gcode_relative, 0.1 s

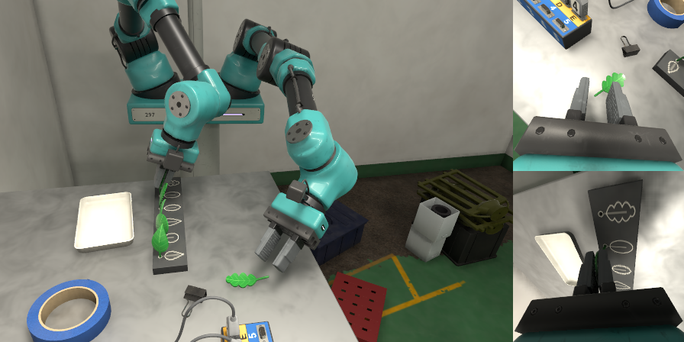R 706 -74 61, -1 -37 -93, -9 92 -37, 5. L 952 129 53, 54 -61 -58, -74 -67 0, 28. Camera 1424 16 504, -85 14 -51, 13 99 5

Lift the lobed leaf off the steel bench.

T1 G91 G1 X0.0 Y0.1 Z0.5 A0.0 B0.0 C0.0 S0.0
T2 G91 G1 X0.7 Y-0.7 Z-1.5
